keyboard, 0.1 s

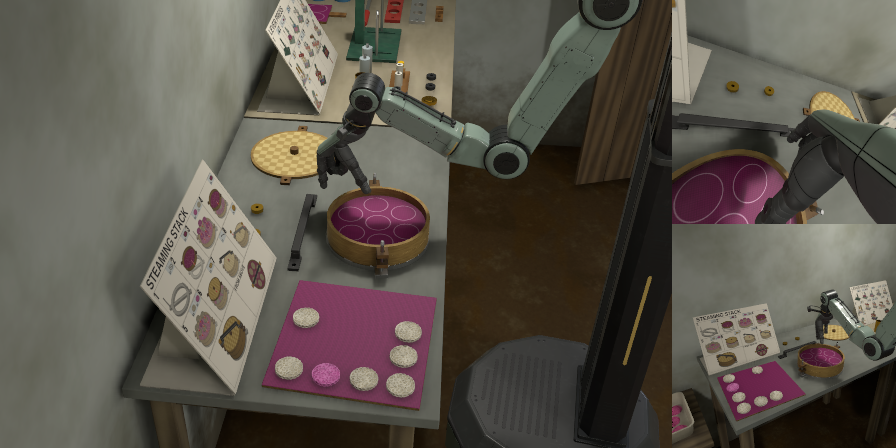R 14 1113 1648, 23 95 -20, -74 30 60, 82, tips 19 -12 148, 20 125 148, 7 53 91, -14 48 82. Base. Camera 1214, 0 60 80, 100 0 0

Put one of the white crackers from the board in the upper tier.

> a2 f1 s8 x8 thumb 0 3 0 index 0 -5 0
